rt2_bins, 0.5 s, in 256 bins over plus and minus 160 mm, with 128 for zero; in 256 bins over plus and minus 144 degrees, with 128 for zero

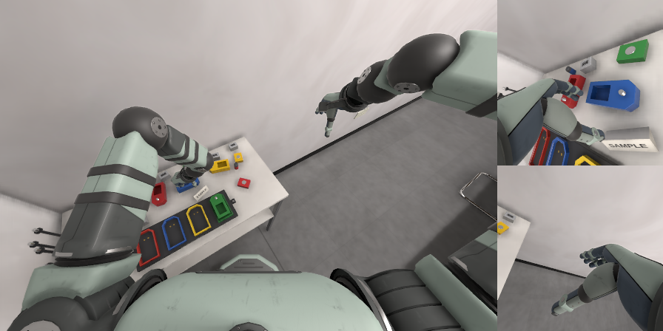R 511 -225 1214, 0 0 -100, 100 0 0, 81, tips 13 -10 103, 18 89 104, 3 90 105, -11 90 102. L 475 280 885, -1 0 -100, -19 -98 0, 68, tips 13 1 104, 19 -79 106, 5 -80 105, -8 -34 54. Base. Head 0 56. Camera 126 -1 1555, 56 0 -83, 0 -100 0

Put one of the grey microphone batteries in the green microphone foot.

0 128 129 128 128 128 128 0 128 128 128 128 128 128 128 128 128 128 128 128 178 221 127 128 128 102 44 128 128 128 128 128 128 128 128 128 128 128 128 128 128 128 128 128
